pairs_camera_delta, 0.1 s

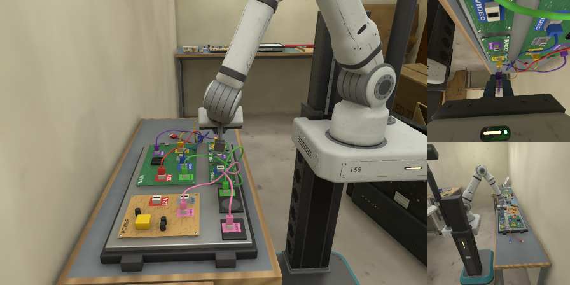R 16 -38 897, -1 26 97, -100 3 -2, 13. Base. Camera 468, -1 -91 -41

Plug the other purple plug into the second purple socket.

position x=+3 y=+19 z=+6 rotation rx=-0.1 ry=+0.0 rz=-0.1 grip=-13 | base forward=+0 left=+0 turn_left=+0.0
